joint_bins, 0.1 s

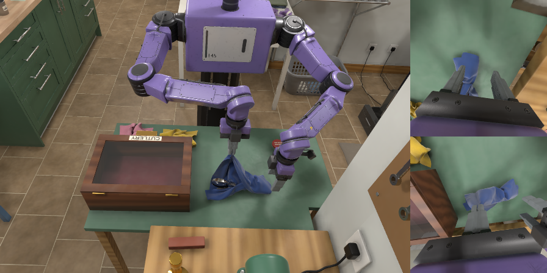R joints 80 16 100 88 -65 -118 110, 508 7 173, 9 0 -100, 1 100 0, 2. L joints 70 34 106 79 -70 -106 -14, 579 160 98, 0 -8 -100, 100 -1 0, 60. Torso joints 833. Base. Camera 1150 -117 931, -68 3 -73, 0 100 4

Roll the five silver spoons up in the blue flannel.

129 127 128 126 129 128 127 0 128 128 128 128 128 128 128 163 128 128 128 128
